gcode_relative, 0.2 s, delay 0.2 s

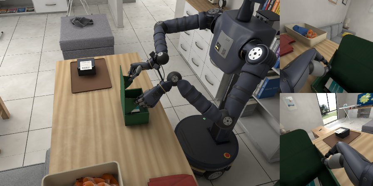R 641 -35 161, 62 45 -64, 62 -78 5, 0, tips 21 41 124, 16 54 126, 6 45 63, -10 42 56, -22 42 51. L 645 156 164, 57 -43 -70, -62 -78 -2, 0, tips 20 -41 123, 16 -57 127, 6 -45 63, -10 -43 56, -22 -42 51. Base. Camera 837 919 927, -20 -72 -67, -97 24 3

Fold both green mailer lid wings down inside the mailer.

T1 G91 G1 X-8.0 Y-0.3 Z-12.8 A1.6 B-5.4 C-1.0 S0.1
T2 G91 G1 X-10.6 Y-0.7 Z-13.3 A0.2 B-4.6 C0.3 S0.0
T2 M100 (thumb) -1.0 0.8 0.7
T2 M100 (index) -0.3 0.7 -1.1
